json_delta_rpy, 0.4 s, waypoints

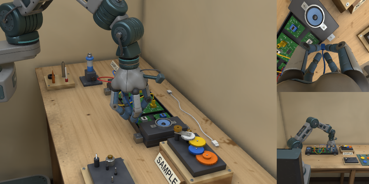R 510 -311 850, 4 -4 -100, -100 -4 -4, 18, tips 0 -21 157, 22 0 157, 0 16 156, -18 0 156. Base. Camera 236 -1133 1359, 30 84 -45, 94 -33 3

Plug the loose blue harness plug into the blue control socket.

{"arm": {"position": {"x": -0.4, "y": 0.7, "z": 5.6}, "rotation": {"roll": 1.9, "pitch": 2.2, "yaw": 0.1}, "grip": 0.10, "thumb": {"thumb_x": 0.0, "thumb_y": 2.0, "thumb_z": -0.8}, "index": {"index_x": -2.8, "index_y": 0.0, "index_z": -1.4}, "middle": {"middle_x": 0.0, "middle_y": -0.3, "middle_z": -0.1}, "ring": {"ring_x": 0.3, "ring_y": 0.0, "ring_z": -0.2}}}
